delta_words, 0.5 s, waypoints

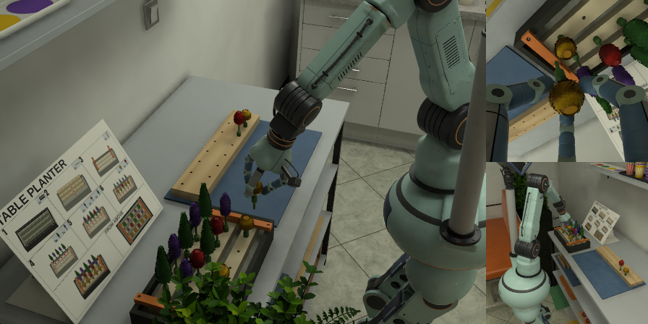R 27 769 964, -33 94 12, -94 -33 -5, 32, tips 0 -25 146, 20 11 146, -21 12 146. Base. Camera 981, 0 59 81, 100 0 0

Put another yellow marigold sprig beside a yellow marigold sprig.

R left 34 down 55 near 61 tipnear 1 cw 1 close 15t500508497i490493495m510495496 B500500500
